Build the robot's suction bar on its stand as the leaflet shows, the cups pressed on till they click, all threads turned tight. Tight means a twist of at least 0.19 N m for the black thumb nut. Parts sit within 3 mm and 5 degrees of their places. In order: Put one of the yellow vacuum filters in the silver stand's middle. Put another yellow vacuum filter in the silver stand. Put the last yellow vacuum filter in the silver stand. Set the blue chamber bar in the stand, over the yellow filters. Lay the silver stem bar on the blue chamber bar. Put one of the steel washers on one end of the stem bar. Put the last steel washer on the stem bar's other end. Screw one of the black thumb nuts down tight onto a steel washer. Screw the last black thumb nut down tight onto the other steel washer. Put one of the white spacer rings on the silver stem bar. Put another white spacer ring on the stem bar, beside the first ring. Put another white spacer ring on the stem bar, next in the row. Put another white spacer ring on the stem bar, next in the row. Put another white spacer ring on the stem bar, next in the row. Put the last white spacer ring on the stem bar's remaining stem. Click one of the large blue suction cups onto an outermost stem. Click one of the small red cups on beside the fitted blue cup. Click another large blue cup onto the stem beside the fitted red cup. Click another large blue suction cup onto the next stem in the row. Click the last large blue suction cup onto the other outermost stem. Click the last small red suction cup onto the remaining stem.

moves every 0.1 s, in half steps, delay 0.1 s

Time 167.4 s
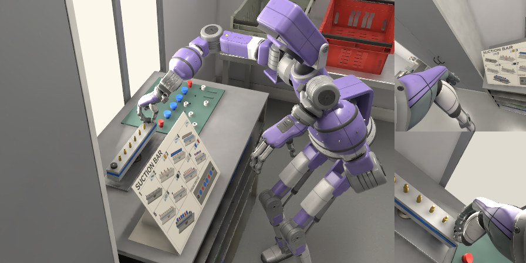C538 R450789632500600500405500531017t515530624i525561625m506562625r490542557e516723685 L554705476500600500593500538096t515512623i521394624m504394625r487393622e617718477

R500500500500560500500t502524491i497488496m500488494r500501499
R499500502500560500500i498488496m500488495
R500500500501560498500e477500445
R500500500501560498500
R500500500502560501500
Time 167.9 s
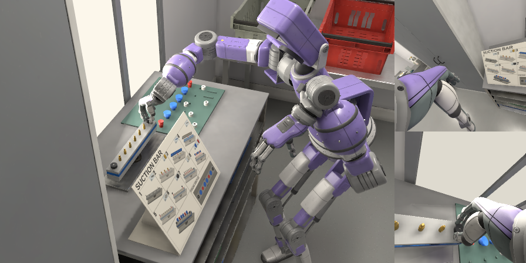C538 R450789632500600499435500576016t515530624i524561625m506562625r490543556e510724673 L554705476500600500593500538096t515512623i521394624m504394625r487393622e617718477

R500500500500558500500
R502500501500560500500
R502500501500558500500
R500500500500558500500
R502500501500558500500e491506443
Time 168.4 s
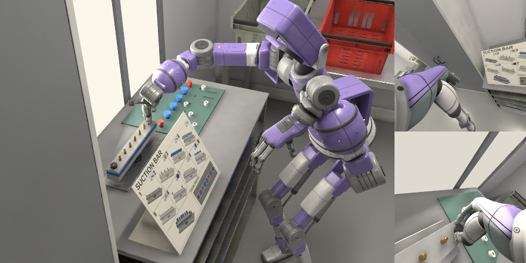C538 R450789632500600500486500599016t515530624i524561625m506562625r490543556e506727659 L554705476500600500593500538096t515512623i521394624m504394625r487393622e617718477

R502500501500546500500
R502500501500524500500
hold
hold
hold
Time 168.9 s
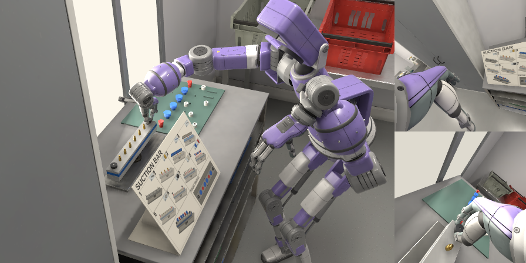C538 R450789632500600500518500598016t514530624i524561625m506562625r490543556e505728650 L554705476500600500593500537096t515512623i521394624m504394625r487393622e617718477

R500500500500500500500
hold
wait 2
R500500500500500500500
hold
hold
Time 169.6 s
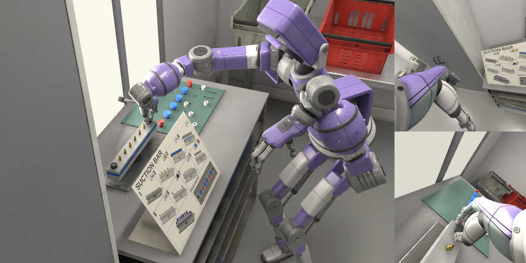C538 R450789632500600500519500598016t514530624i524561625m506562625r490543556e505729649 L554705476500600500593500537096t515512623i521394624m504394625r487393622e618718477

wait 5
Rt504519494i498491497m500490496
Rt501507498i499496499m500496498
Rt500499500i500501500m500501500
Rt500499500i500501500m500501500
Rt500499500i500502500m500502500
Rt500499500i500502500m500502500
Rt500496500i500506500m500505500r500500501
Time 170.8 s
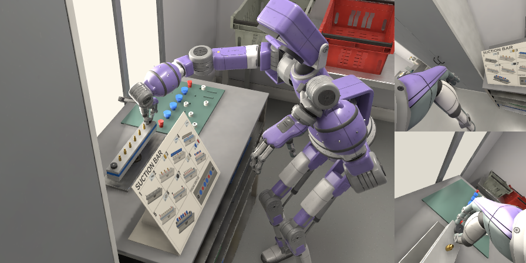C538 R450789632500600500519500598021t514528624i525563625m506565625r490543556e505729649 L554705476500600500593500537096t515512623i521394624m504394625r487393622e617718477

Rt501495500i499507500m500506500r500499505
Rt501496500m500504500r500497506
Rr500498507
R500500500500496500500t501500500r500499505
R500500500500462500500r500500504
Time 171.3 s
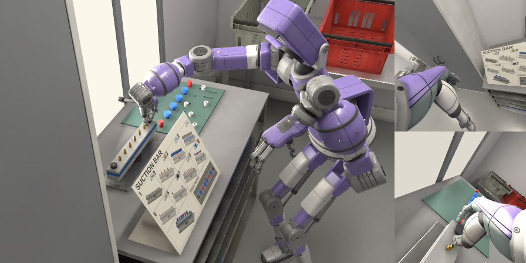C538 R450789632500600500518500598032t514523624i524570625m506570626r490540563e505729649 L554705476500600500593500537096t515512623i521394624m504394625r487393622e618718477

R500500500500424500500
R502498501500400500500
R501498498500396500500e520478591
R501500498500394500500
R501502498500394500500
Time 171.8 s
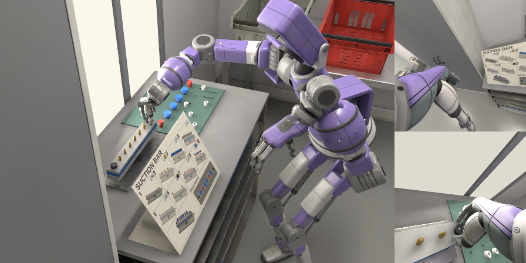C538 R450789632500600500445499584032t515523624i524571625m506570626r490540566e508725667 L554705476500600500593500537096t515512623i521394624m504394625r487393622e617718477

R500500500498392499500e540488587
R500500500498394499500
R502498501498392499500
R502500501498392499500e544496564
R500500500497404501500
